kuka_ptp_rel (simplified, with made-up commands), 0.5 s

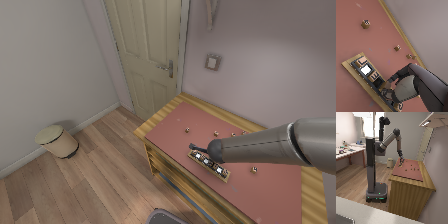R joints 145 6 28 130 -95 -37 119, 405 -63 913, -18 -2 -98, 95 -28 -17, 9, tips 12 23 105, 13 53 106, 5 36 61, -8 34 54. Torso joints 762. Base. Head 23 45. Camera 125 32 1438, 65 28 -71, 40 -92 0

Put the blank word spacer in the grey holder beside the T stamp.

PTP_REL {A1 -0.23, A2 1.27, A3 -0.81, A4 0.15, A5 -0.59, A6 1.50, A7 0.17}
GRIP(6.9)
